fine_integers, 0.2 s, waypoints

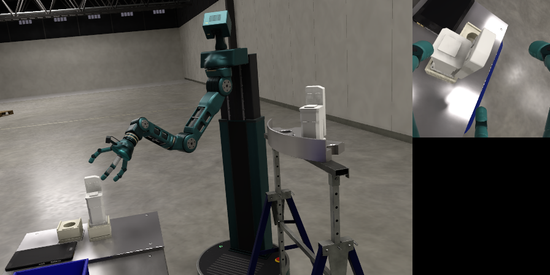R 720 -185 246, 55 -50 -67, -67 -74 0, 126, tips 0 -71 152, 62 36 152, -62 36 152. Camera 1689 1002 665, -80 -56 -21, -55 83 -10
72019,-18503,24564,24564,-9396,10926,12626,0,-7142,15224,6171,3563,15231,-6202,3581,15239

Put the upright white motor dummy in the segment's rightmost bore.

74863,-20686,21349,24526,-9358,10957,9472,0,-6093,15218,4406,2579,15224,-4438,2598,15232
